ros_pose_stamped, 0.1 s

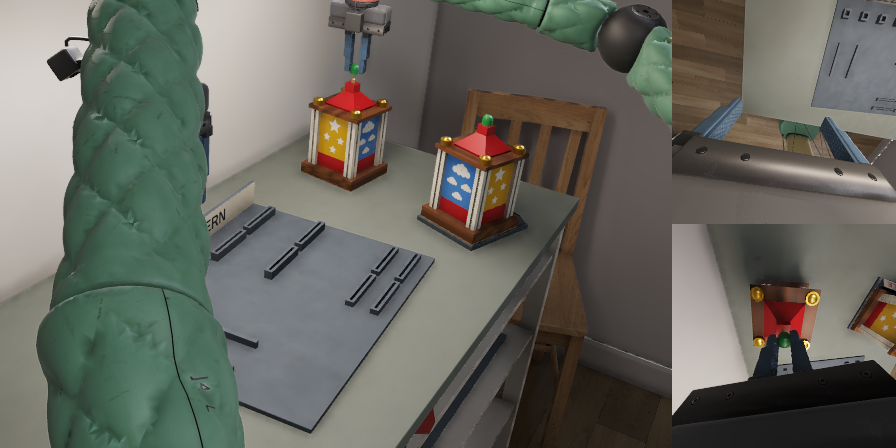R 940 -476 234, 0 0 -100, -98 -20 0, 17. L 687 361 340, 0 0 -100, 0 -100 0, 110. Base. Camera 216 852 709, 42 -77 -48, -85 -52 8
right_pose: {position: {x: 0.9403, y: -0.4759, z: 0.2337}, orientation: {x: 0.774, y: -0.634, z: 0.001, w: 0.001}}
right_gripper: {position: 0.0174}
left_pose: {position: {x: 0.6867, y: 0.3614, z: 0.3402}, orientation: {x: -1.000, y: 0.000, z: 0.001, w: 0.001}}
left_gripper: {position: 0.1100}
base: {forward: 0.0000, left: 0.0000, turn_left: 0.000}

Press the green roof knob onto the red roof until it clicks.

right_pose: {position: {x: 0.9405, y: -0.4758, z: 0.2324}, orientation: {x: 0.774, y: -0.634, z: 0.001, w: 0.001}}
right_gripper: {position: 0.0003}
left_pose: {position: {x: 0.6866, y: 0.3614, z: 0.3403}, orientation: {x: -1.000, y: 0.000, z: 0.001, w: 0.001}}
